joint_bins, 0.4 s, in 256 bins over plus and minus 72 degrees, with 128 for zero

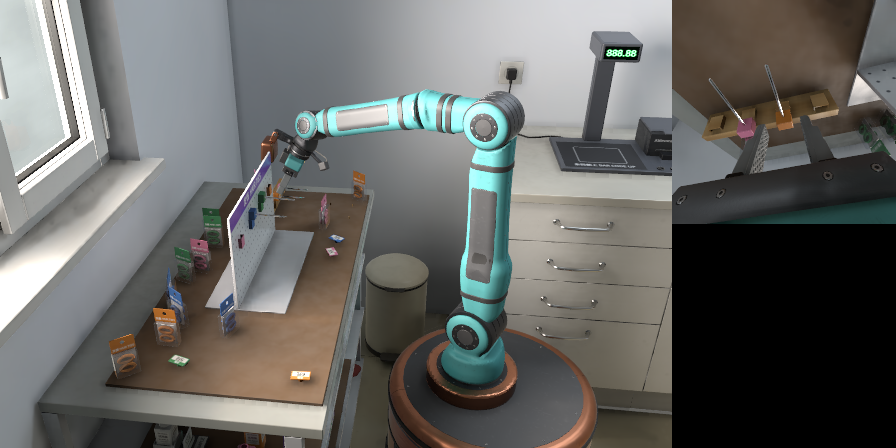R joints 21 -4 110 15 50 -34, 673 -188 919, 45 4 -89, -10 100 0, 42. Camera 76 1535 1768, 21 -85 -48, -97 -24 -1

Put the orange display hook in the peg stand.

127 130 129 128 124 128 97
